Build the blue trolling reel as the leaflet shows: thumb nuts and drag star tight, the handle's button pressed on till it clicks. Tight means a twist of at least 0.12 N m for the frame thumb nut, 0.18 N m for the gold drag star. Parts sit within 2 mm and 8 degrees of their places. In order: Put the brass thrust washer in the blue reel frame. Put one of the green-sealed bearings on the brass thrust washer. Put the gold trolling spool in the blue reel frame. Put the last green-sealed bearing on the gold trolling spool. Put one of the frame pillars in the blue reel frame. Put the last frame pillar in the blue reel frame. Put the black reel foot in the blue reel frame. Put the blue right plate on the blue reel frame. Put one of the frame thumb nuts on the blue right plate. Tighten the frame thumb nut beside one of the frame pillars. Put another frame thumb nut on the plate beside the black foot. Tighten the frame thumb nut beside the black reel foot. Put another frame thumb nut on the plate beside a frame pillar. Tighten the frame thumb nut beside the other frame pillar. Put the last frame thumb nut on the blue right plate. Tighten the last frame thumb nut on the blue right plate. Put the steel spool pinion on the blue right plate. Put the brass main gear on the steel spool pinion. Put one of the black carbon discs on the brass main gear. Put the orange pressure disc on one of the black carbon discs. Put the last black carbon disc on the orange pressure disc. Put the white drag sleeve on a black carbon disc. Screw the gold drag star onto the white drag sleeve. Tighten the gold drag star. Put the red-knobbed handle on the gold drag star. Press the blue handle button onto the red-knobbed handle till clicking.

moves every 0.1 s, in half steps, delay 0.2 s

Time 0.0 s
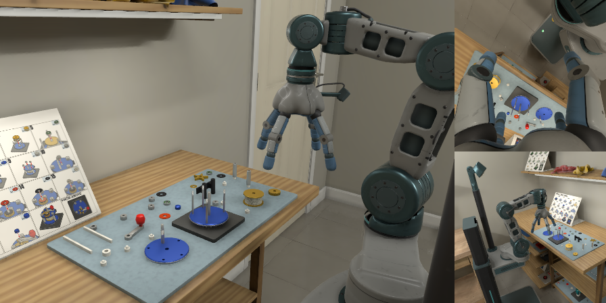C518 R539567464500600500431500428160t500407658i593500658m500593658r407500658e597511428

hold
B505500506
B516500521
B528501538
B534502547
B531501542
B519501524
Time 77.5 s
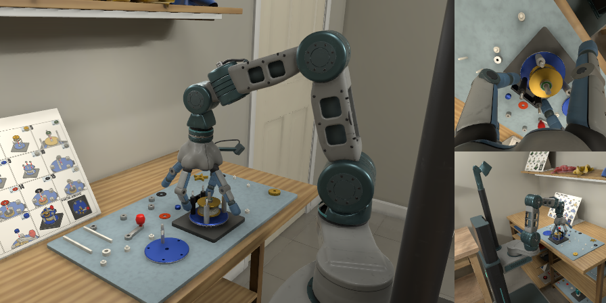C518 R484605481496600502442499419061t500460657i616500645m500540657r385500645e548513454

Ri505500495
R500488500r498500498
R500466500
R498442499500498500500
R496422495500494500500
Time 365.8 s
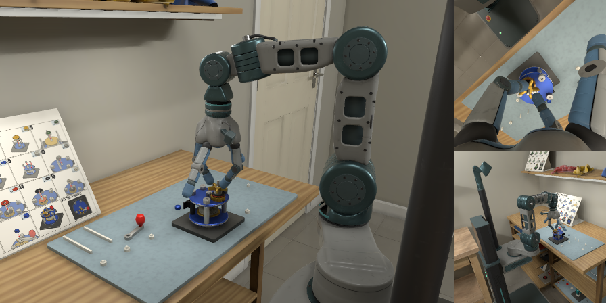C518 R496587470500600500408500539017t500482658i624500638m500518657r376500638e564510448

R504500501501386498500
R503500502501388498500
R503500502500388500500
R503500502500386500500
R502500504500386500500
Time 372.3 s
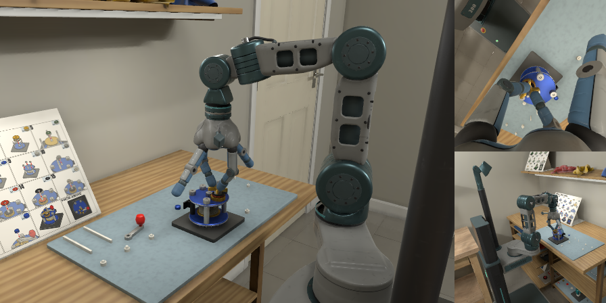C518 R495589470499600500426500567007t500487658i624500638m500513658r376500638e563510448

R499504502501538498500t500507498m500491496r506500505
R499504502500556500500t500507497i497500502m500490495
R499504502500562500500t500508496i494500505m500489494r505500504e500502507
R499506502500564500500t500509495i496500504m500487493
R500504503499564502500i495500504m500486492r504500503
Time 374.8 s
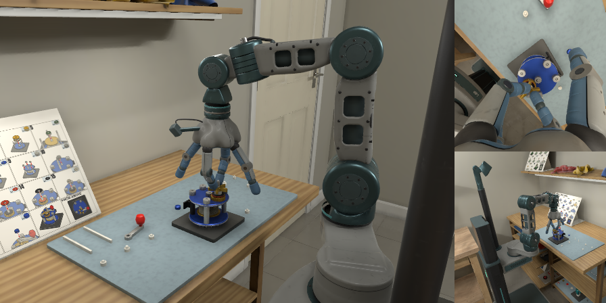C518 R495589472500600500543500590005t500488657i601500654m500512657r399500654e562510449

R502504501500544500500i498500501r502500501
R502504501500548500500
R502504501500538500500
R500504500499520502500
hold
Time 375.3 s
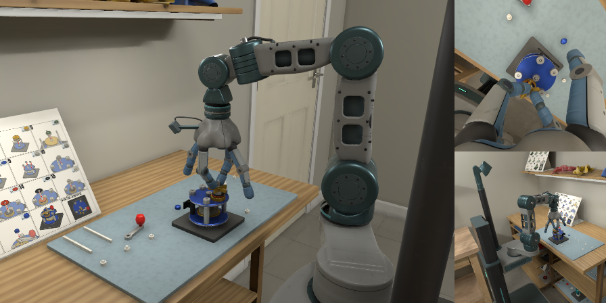C518 R495589472500600501567499574005t500488657i598500655m500512657r402500655e562510449

R500504500500504500500
hold
hold
R502504501500530500500
R502504501500556500500
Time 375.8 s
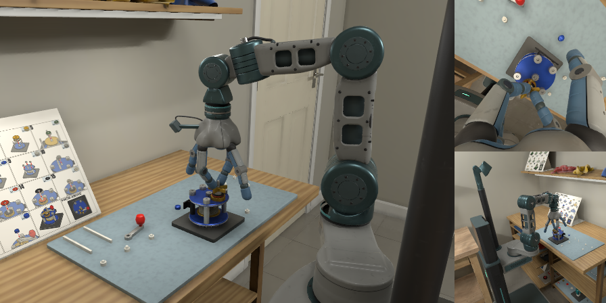C518 R495589472500600501571500571005t500488657i598500656m500512657r403500656e562510448

R503504500497546500500
hold
hold
hold
Rt500520487i502500499m500469478r498500499
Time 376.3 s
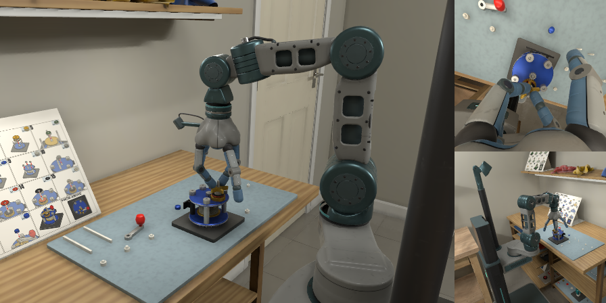C518 R496589472500600500586500550005t500488657i598500656m500512657r403500656e562510448

Rt500510493i512500493m500483489r488500493
Rt500499499i520500488m500499498r480500488
Rt500495501i519500488m500505501r481500488
R500504497500502500500t500494501i514500490m500506501r485500490
Rt500494502i510500492m500507502r490500492
Rt500495501m500506501r493500494
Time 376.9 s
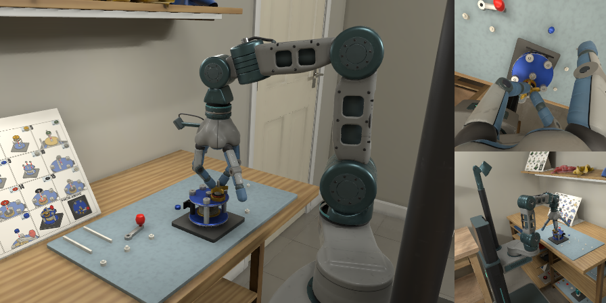C518 R496589472500600500587500550011t500485657i617500644m500514657r383500644e562510448

Rt500499500
Rt500501500m500504502
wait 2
R500478500
R494456498500498500500t500494500m500508501
R471446496500488500500t500489500m500511500
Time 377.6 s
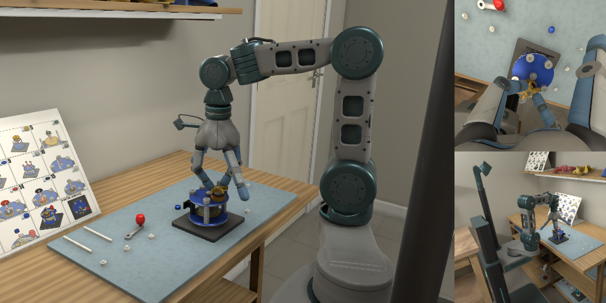C518 R496589472500600500587500550018t500482658i624500638m500519658r376500638e562510448

R445454494500478500500m500508499
R423486493500470500500m500504499
R413518491500466500500
R408540490500464500500
R408546490500462500500
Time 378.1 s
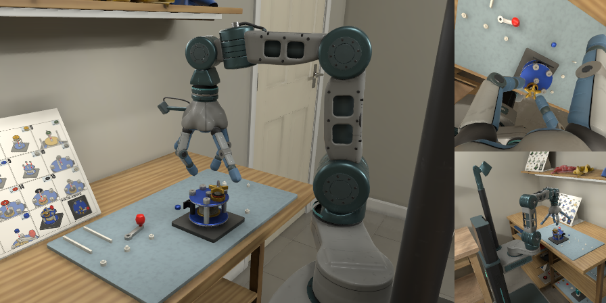C518 R486580471500600500579500561038t500472658i624500638m500529658r376500638e555510450

R409548488502462501500
R411548489502464501500
R414546489502466501500e418530507
R420546491500468503500
R445548494500478503500
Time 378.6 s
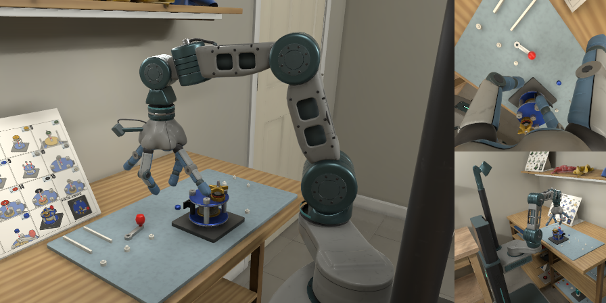C518 R462591468501600500554500584038t500471658i624500638m500529658r376500638e531514453

R470548498500488503500
R488538499
R497526500
R498514499
R500504500500500500500
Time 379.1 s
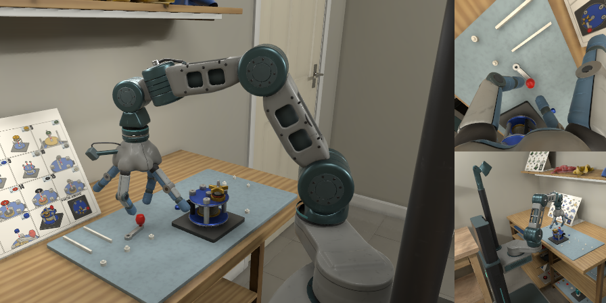C518 R450603466500600500539500592038t500471658i624500638m500529658r376500638e518520454

hold
hold
hold
R502518501500498500500
R502534501
R502536501
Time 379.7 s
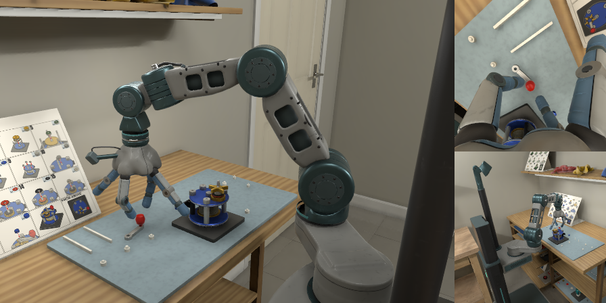C518 R449604466500600500539500592038t500471658i624500638m500529658r376500638e518520454

R502526501
hold
R500504500
hold
R500500500
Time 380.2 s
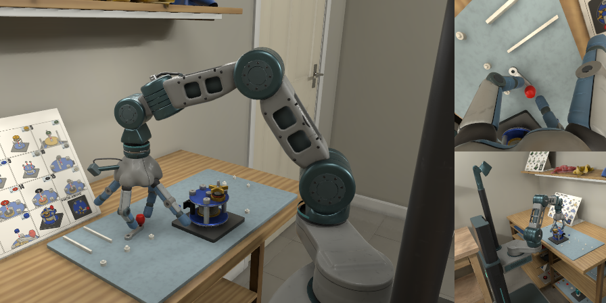C518 R450611467500600500538500592038t500471658i624500638m500529658r376500638e517522454

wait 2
Rt500506500m500494500
hold
Rt500506500
Rt500506500m500494500
Rt500506500m500494500
Rt500506500m500494500
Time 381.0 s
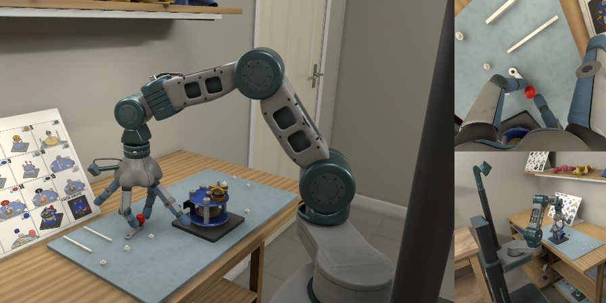C518 R450611467500600500538500592027t500477658i624500638m500523658r376500638e517522454

Rt500502499m500498499
Rt500510495i498500501m500485492r502500501
Rt500518489i495500504m500473483r505500504
Rt500523486i493500506m500465476r507500506
Ri493500505r507500505
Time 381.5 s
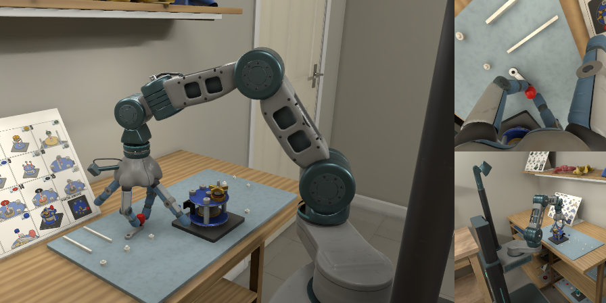C518 R450611467500600500538500592019t500482658i623500639m500519658r377500639e517522454

Ri493500505r507500505
Ri493500505r507500505
Ri493500505r507500505
Ri493500505r507500505
Ri493500505r507500505
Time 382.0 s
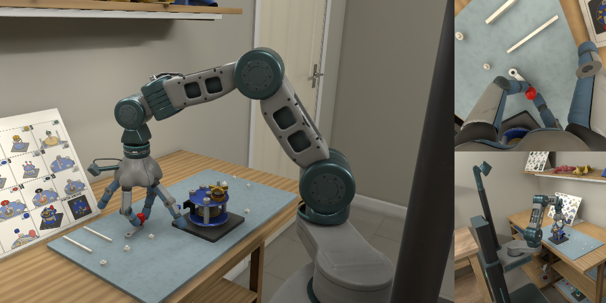C518 R450611467500600500538500592017t500483656i613500647m500519657r387500646e517522454

R500494500i493500504r507500504
R500490500i492500504m500466477r508500504
R500486500i494500503r507500504
R500482500i494500503r506500503
R503474500
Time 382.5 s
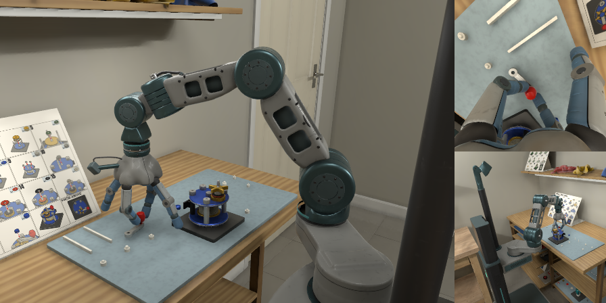C518 R450610467500600500538500592017t500483656i601500654m500519657r398500654e517521454

R509466502
R521454505500502500500
R537442510500504500500
R552430513500506500500
R563422516500508500500
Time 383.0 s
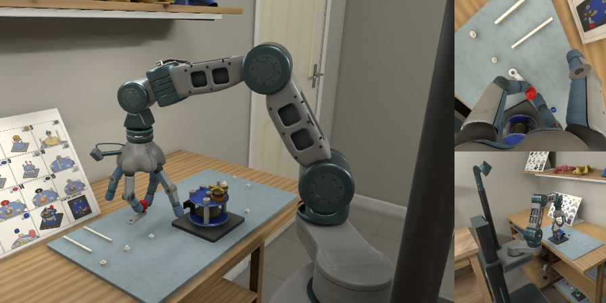C518 R453601467500600500539500592017t500483656i598500656m500519657r402500655e521519454

R573428519501510498500
R582438523500510497500
R589450523498510499500
R594460524498510499500
R598466525500510497500
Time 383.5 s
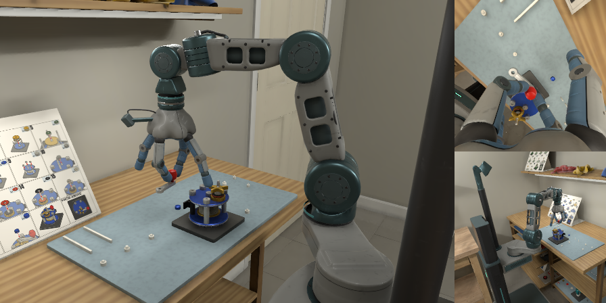C518 R474582473499600500547500588017t500483656i598500656m500519657r402500655e543512452

R597468527500510497500
R594470524500512497500
R588476522500512500500
R564498517500508500500
R539518511
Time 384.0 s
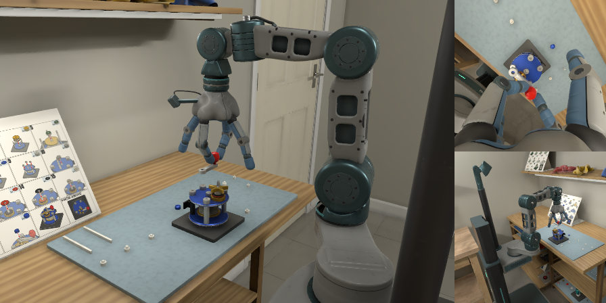C518 R496574479499600500555500584017t500483656i598500656m500519657r402500655e560510449

R516528505500502497500
R504524501
hold
R500504500
R500500500
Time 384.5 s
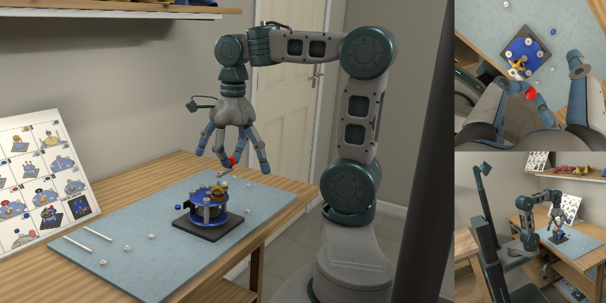C518 R504579481500600500558500582017t500483656i598500656m500519657r402500655e567510447

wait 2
R500502500
R500506500t500520488m500465476
R500510500
R500512500
R500512500
R500510500
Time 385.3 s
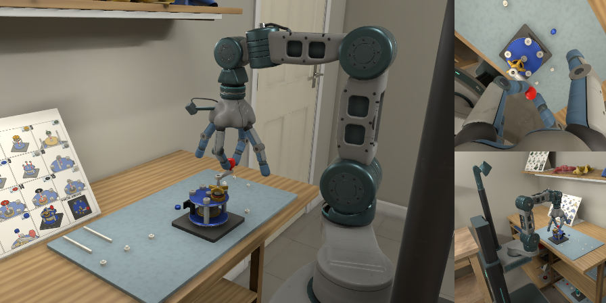C518 R504580481500600500557500582017t500483656i598500656m500519657r402500655e567510447

R500506500
hold
hold
hold
hold
R500506500
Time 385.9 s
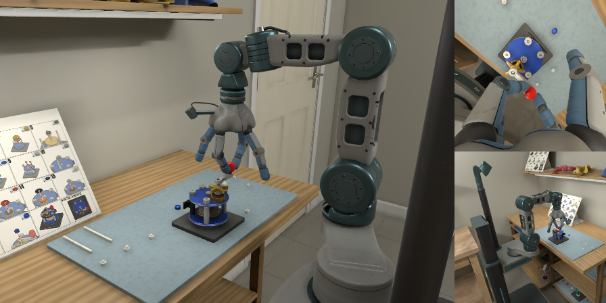C518 R504582481500600500557500582017t500483656i598500656m500519657r402500655e567510447

R500510500
R500510500
R500508500t500515492m500473483
Rt500505497m500490495
R500502500t500499500m500501500
Rt500497500m500503500
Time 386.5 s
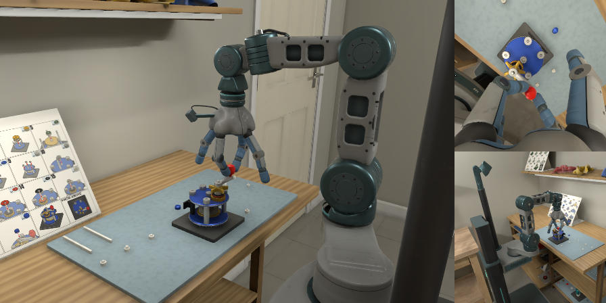C518 R504584481500600500557500582017t500483656i598500656m500519657r402500655e567510447

Rt500496500m500505500
Rt500489500i513500493m500510500r488500493
Ri515500491r482500489
Ri515500491m500506500r482500489
Ri514500490r488500492
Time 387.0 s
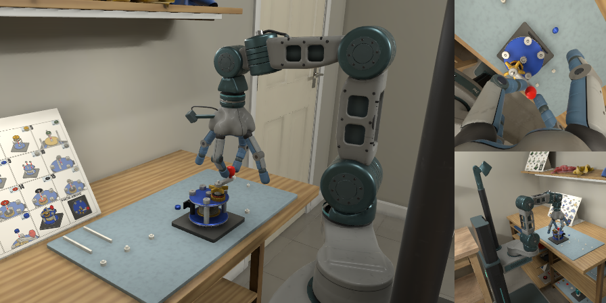C518 R504584481500600500557500582028t500477657i599500655m500524657r401500655e567510447

Ri513500490r491500493
Rr492500494
hold
Rr496500497
hold
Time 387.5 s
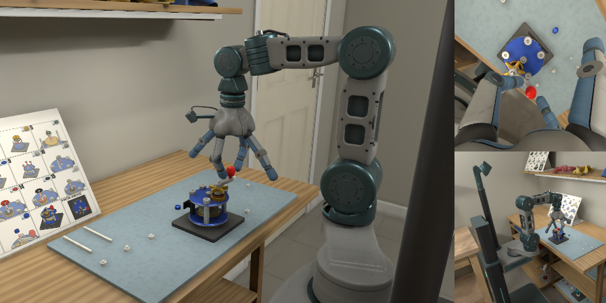C518 R504584481500600500557500582041t500470657i621500640m500530657r380500641e567510447

Ri501500499
hold
R500488500
R500466500
R488448503500490500500t500504501m500495500
R467442511500476500500
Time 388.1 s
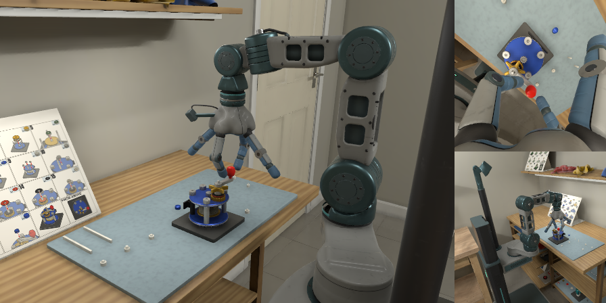C518 R504583481500600500557500582041t500470657i624500638m500530657r376500638e567510447

R446466520498460499500t500504500m500495500e450506528
R431506526498448499500t500501500m500499500
R426538530500442500500t500506498i498500502m500492497r501500501
R424552529502442501500t500503500i501500500m500498500r500500499
R427558528502442501500t500506498i498500502m500491497r501500501
